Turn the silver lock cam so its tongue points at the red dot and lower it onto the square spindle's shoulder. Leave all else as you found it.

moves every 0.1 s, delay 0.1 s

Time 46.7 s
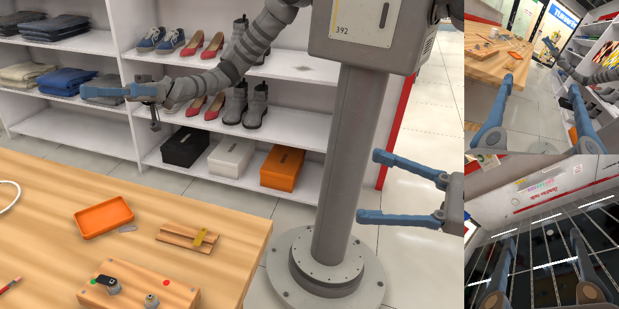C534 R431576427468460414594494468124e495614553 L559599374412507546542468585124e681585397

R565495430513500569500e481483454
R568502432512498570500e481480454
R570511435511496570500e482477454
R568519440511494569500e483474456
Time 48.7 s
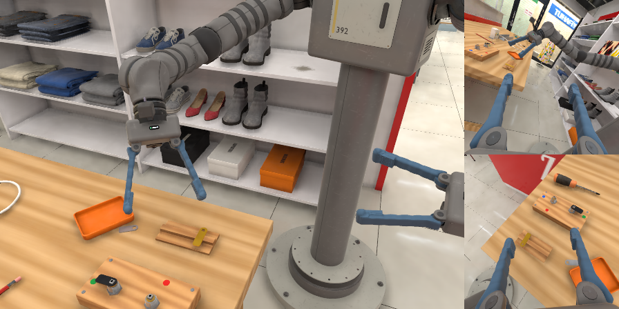C534 R466613374516576437407490465124e479571495 L559599374412507546542468585124e681585397

R461494511512493527500e501478488
R465492510511495523500e501481490
R468490510509496519500e501483492
R473490508508497516500e501486493
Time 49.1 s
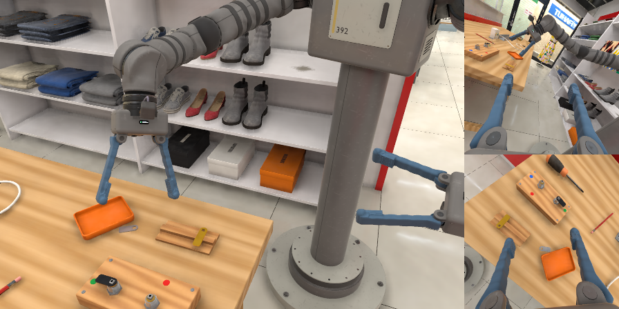C534 R453611378496585448417468454124e480563492 L559599374412507546542468585124e681585397

R479492507506497513500e501489495
R485494505505498509500e501492496
R491496503503499506500
hold
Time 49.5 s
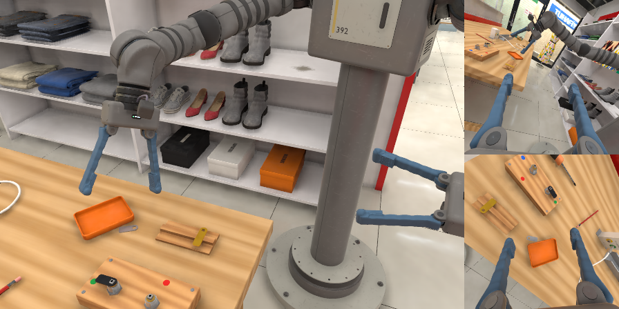C534 R445608380484587454425459448124e480559490 L559599374412507546542468585124e681585397

R498499500
hold
hold
hold
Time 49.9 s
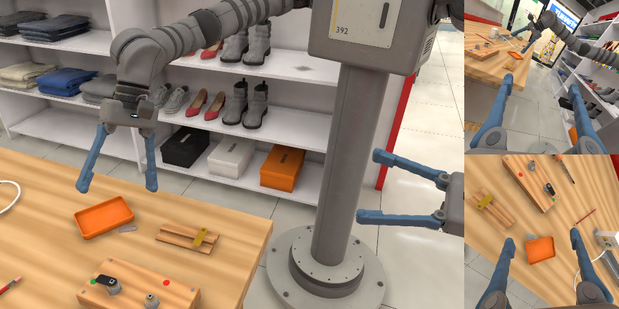C534 R444608380482587455426457448124e480559490 L559599374412507546542468585124e681585397

R500503499500500500460
R500506498500500500460
R500510498500500500460
R500511497
R500511497
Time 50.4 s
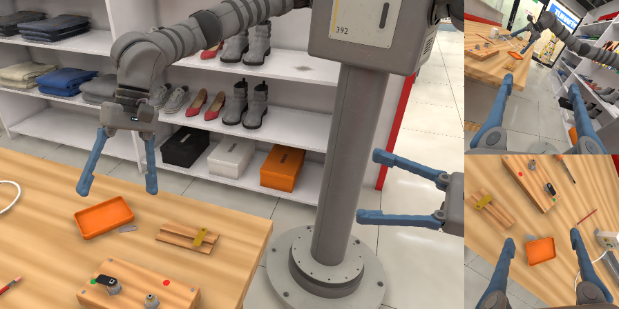C534 R444610380482587455426457447123e480559489 L559599374412507546542468585124e681585397

R500511497500500500460
R500511497500500500460
R500511498500500500460
R500511497500500500460
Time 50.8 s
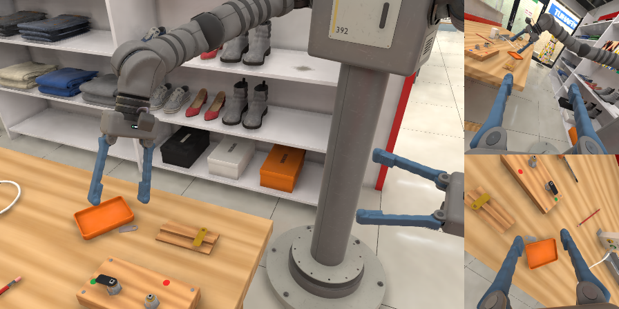C534 R444613379482587455426458447084e482561488 L559599374412507546542468585124e681585397

R500512498500500500460
R500518498500500500466
R500525498
R500531499
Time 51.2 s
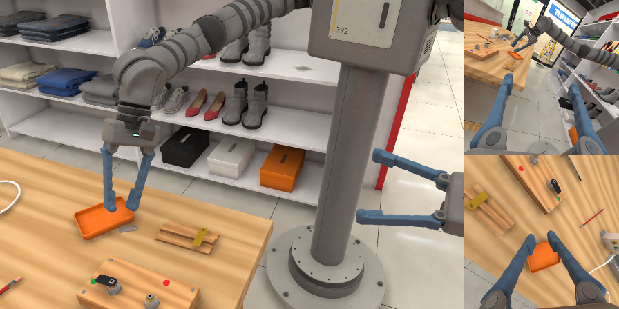C534 R444618378482588455426458447027e483562486 L559599374412507546542468585124e681585397

R500533499
R500528500
R500522500
R500517500
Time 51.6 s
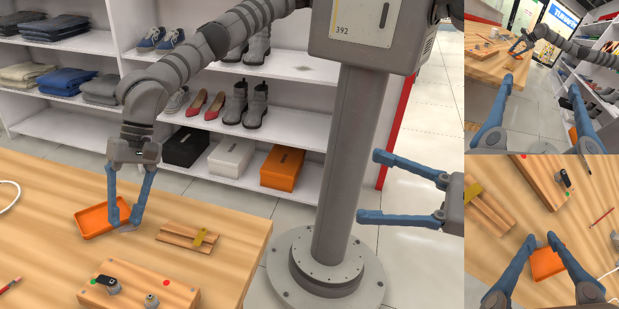C534 R444628378482588455426458447027e486566485 L559599374412507546542468585124e681585397

R500514500
R500509500
hold
hold
